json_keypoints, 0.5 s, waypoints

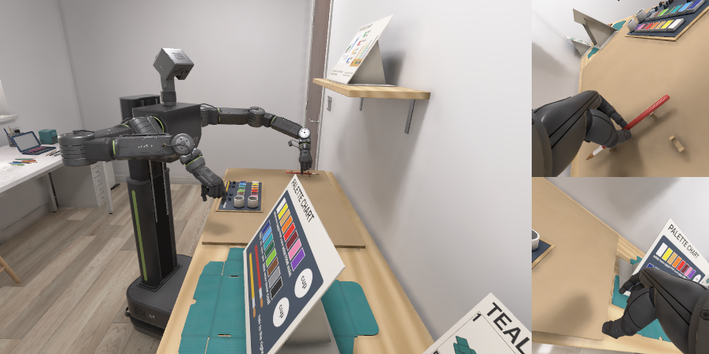R 462 -339 140, 0 0 -100, 100 1 0, 35, tips 12 7 105, 13 71 105, 5 36 62, -8 33 55, -18 33 50. L 603 325 37, 0 0 -100, -33 94 0, 0, tips 12 -29 105, 14 -46 106, 6 -37 57, -8 -35 51, -18 -33 47. Base. Camera 921 -1113 563, -32 88 -36, 94 35 3
{"right": {"points": [462.7, -340.0, 259.6, 435.1, -339.8, 139.7, 489.8, -339.1, 139.6], "thumb": [12.4, 6.6, 104.7], "index": [12.9, 71.3, 105.3], "middle": [5.4, 36.5, 61.8], "ring": [-8.3, 33.3, 55.2], "little": [-17.7, 32.5, 49.7]}, "left": {"points": [602.7, 325.4, 156.9, 599.3, 334.7, 36.9, 606.0, 315.9, 36.9], "thumb": [12.4, -29.4, 104.6], "index": [13.7, -45.9, 105.9], "middle": [5.7, -37.3, 57.2], "ring": [-7.9, -34.7, 50.9], "little": [-17.8, -33.1, 46.9]}, "base": [0.0, 0.0, 0.000]}

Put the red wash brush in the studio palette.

{"right": {"points": [462.5, -339.9, 259.8, 434.8, -339.8, 139.9, 489.7, -339.0, 139.8], "thumb": [12.6, 6.6, 104.7], "index": [13.0, 71.5, 105.3], "middle": [5.5, 36.5, 61.9], "ring": [-8.4, 33.5, 54.3], "little": [-17.4, 32.5, 49.8]}, "left": {"points": [529.0, 221.7, 187.9, 530.7, 231.3, 67.9, 526.4, 211.8, 67.9], "thumb": [12.8, -34.4, 103.2], "index": [13.9, -39.9, 104.5], "middle": [5.7, -37.3, 57.1], "ring": [-7.9, -34.8, 50.6], "little": [-17.7, -33.1, 46.9]}, "base": [-0.1, 0.0, 0.000]}
